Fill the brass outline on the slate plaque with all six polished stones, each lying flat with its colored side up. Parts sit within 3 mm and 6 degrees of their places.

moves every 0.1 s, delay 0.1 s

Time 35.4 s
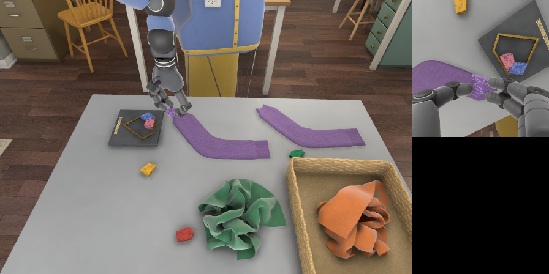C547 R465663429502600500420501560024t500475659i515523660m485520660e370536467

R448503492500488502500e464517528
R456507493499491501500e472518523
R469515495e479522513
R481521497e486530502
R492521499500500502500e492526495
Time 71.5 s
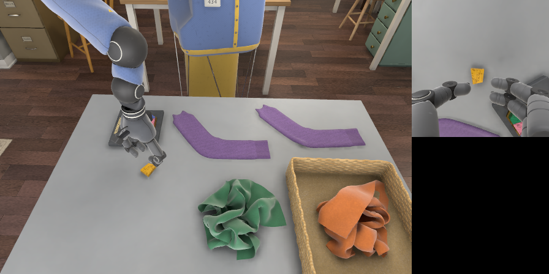C547 R450672384500600501421499561036t500470659i515528660m485529660e376548456

R500509501
hold
hold
hold
R502503500
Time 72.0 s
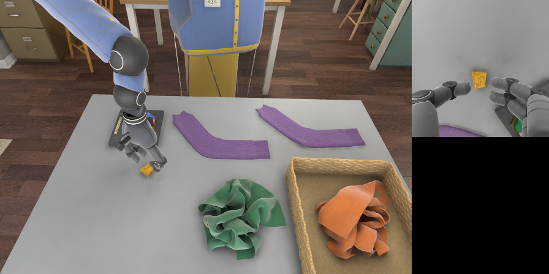C547 R451675383500600500421499562036t500470659i515528660m485529660e377550454

R502509500499501500500
R501512500
R501511501500501500500
R501509501
R501508501
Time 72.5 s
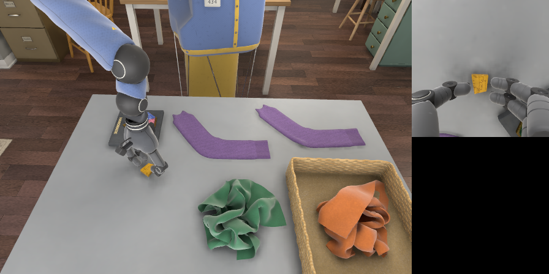C547 R451681383500600500422500563036t500470659i515528660m485529660e377553453

hold
hold
Rt500505500i500496500m500495500
Rt500506500i500495500
Ri500495500m500495500
